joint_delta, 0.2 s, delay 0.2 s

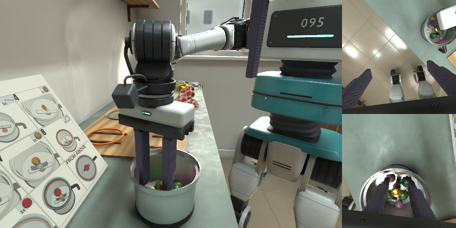R joints 78 20 -76 66 75 -94 31, 574 -141 82, 0 0 -100, 21 -98 0, 42. L joints 109 16 -84 80 -74 104 -112, 466 45 301, 0 0 -100, 0 -100 0, 128. Torso joints 379. Base. Camera 786 82 334, -71 -62 -33, -66 75 1

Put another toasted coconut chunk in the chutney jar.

R538592511625552447473497 L501499500499500501500500 B500500500
